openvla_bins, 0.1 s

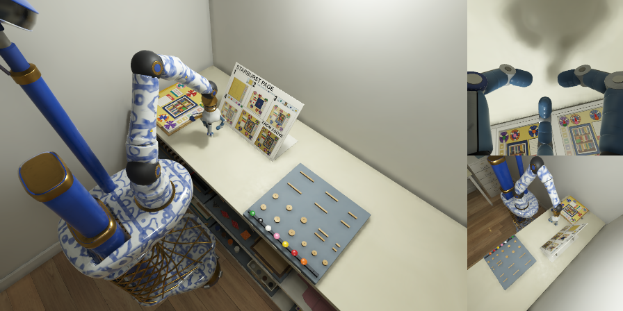R -104 -123 1283, 0 61 79, 14 -78 60, 35, tips 0 -25 133, 22 13 133, -22 13 133. Base. Camera 983, 0 -62 -79

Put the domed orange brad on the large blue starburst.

136 141 117 128 131 132 63 128 128 128 128 128 128 128 128 128 128 128 128
